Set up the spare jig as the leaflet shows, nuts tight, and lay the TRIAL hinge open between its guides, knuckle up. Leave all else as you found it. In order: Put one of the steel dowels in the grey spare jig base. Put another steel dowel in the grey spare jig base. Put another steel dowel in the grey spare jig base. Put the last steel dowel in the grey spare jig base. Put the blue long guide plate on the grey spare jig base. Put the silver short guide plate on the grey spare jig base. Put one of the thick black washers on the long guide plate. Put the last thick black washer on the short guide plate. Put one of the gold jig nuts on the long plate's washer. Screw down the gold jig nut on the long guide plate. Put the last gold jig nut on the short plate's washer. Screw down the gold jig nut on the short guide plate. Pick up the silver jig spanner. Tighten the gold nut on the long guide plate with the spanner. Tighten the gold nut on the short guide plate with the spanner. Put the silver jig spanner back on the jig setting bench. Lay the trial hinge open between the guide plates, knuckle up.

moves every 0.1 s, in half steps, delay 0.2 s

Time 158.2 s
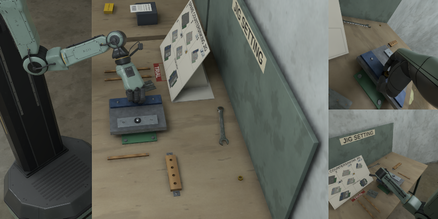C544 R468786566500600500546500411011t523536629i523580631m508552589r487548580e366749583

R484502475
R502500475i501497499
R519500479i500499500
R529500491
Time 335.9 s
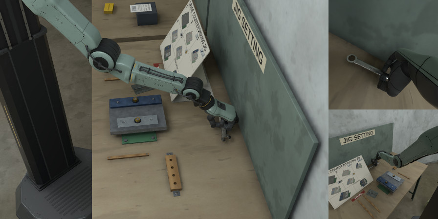C544 R558799536505600500600495495003t523541629i525571630m508554576r486552568e445717549

R500504500499506498500
R500508503499512498500
R498510504500512500500
R500508503500510500500
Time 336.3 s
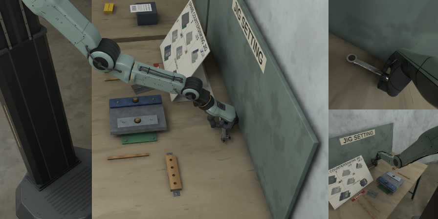C544 R558800536505600499599495491003t523541629i525571630m508554576r486552568e444717550

R501510502
R500510500
hold
hold
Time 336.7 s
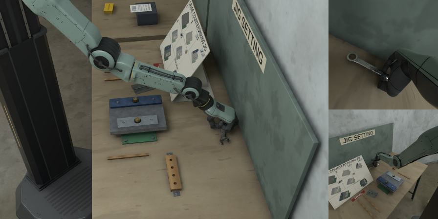C544 R558802537505600499599495486002t522541629i525571630m508554576r486552568e445717550

hold
R500506500t501505497i500496498
Rt500500501i500499500
Rt500499500i500501500
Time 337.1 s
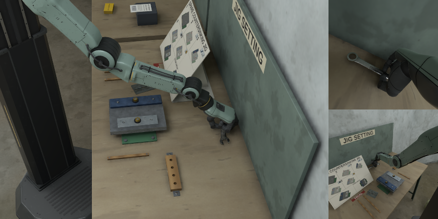C544 R558802537505600499599495486002t522542628i525572630m508554576r486552568e445717550

hold
Rt500498500i500501499
R497500500t500498500
Rt500494501i499505500m500500501r500500501
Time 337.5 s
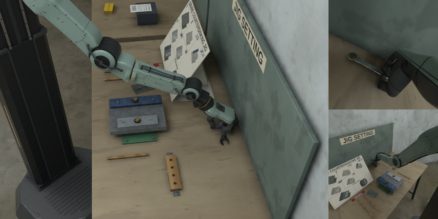C544 R558802537505600499599495486004t522541628i525574631m508554576r486552568e445716550

Ri499505500m500499506r500498505
Rt500496500m500500507r500499506
Ri499501500m500500507r500499506
Rm500500506r500499506
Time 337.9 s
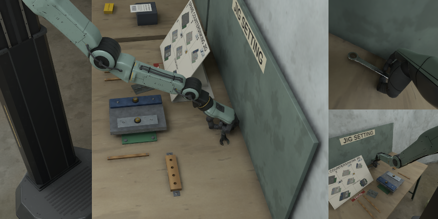C544 R558802537505600499599495486011t522535629i524578630m508554579r487550571e445717550

Rm500499505r500498505
Rm500499505r500499504
Rm500499503
hold
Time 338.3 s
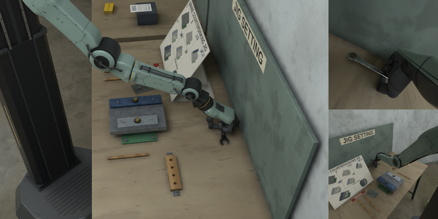C544 R558802537505600499599495486012t522535628i523579630m508553588r487548578e445717550

R500488500r500500501
R499466498
R493450501501502502500
R484440506501504502500
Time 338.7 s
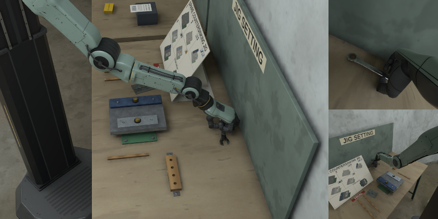C544 R558799537505600499599495486012t522535628i523579631m508552589r487549580e443718550

R469446513500506500500i500499500
R451458523498512501500
R439468527500518503500
R430468532501520502500t500501500i500499500
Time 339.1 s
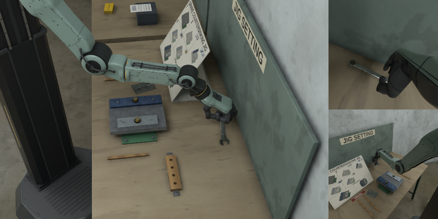C544 R551787539505600499598495481011t522535628i523578631m508552589r487549580e433726554

R421468537501522502500t500500501
R414468543501524504500t500501500
R406468550501526504500t500503499i500497499m500500499r500500498
R402472558500530503500t500502500i500499500m500500501r500499500
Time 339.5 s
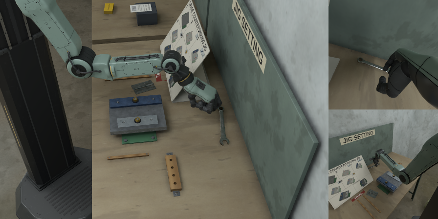C544 R534780548505600499593495464011t522535629i523577631m508552589r487549580e416734559

R402478566500532503500t500501499i500498499m500500499r500500499
R404486572501532504500t500499500i500500501m500500501r500500501
R408496577501534504500i500499500
R410504580501534504500t500502499i500497499m500500498r500500498
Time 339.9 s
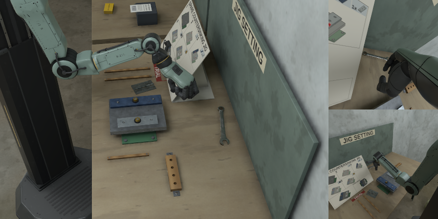C544 R512774562504600498582496443008t522537628i524576630m508552589r487548579e400738564

R416508583500534503500t500501501i500499500m500501500r500500501
R418514586500534503500m500500501r500500501
R423522585501534504500i500501501
R433530579501530504500m500500501
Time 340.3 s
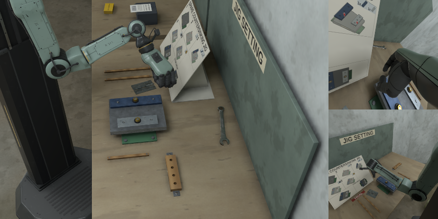C544 R493775580504600497564496424007t522537628i524575630m508553589r487548580e392739566

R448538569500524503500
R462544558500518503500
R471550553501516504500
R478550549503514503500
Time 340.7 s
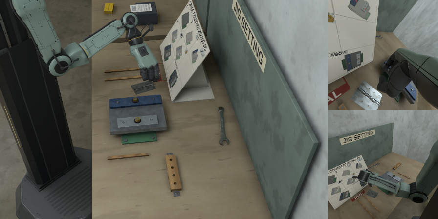C544 R481783595503600496548495413007t522537629i524575631m508552590r486548580e393739570

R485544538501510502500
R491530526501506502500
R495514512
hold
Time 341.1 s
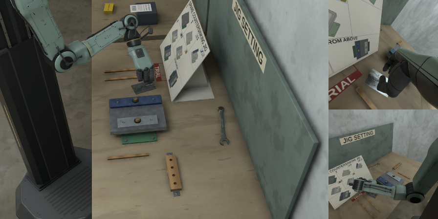C544 R477793604502600496541496409007t522537629i524575631m508553590r486548580e396738575

hold
R484512500501490502500
R469524500500482500500
R463530499500480500500
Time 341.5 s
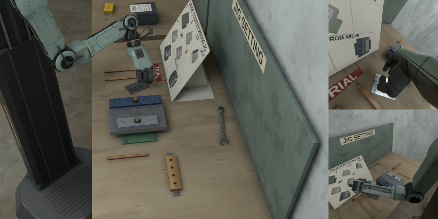C544 R476794604501600497544497410007t522537629i524575631m508553590r486548580e395738574

R469532500500482500500
R482530500500488500500
R494524499
hold
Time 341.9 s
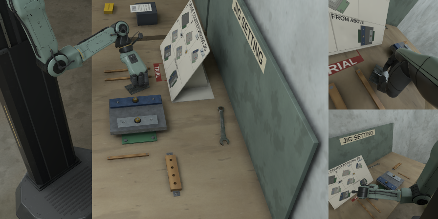C544 R469801604501600497555496416007t522537629i524575631m508553590r486548580e388740568

R501504502
hold
hold
R500502500t500503500i500497500
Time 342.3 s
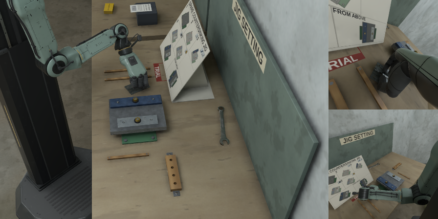C544 R469802604501600497555497416007t522538628i524575630m508553590r486548580e388740568

Rt500504500i500495500
hold
Rt500503500i500496500
Ri500496500
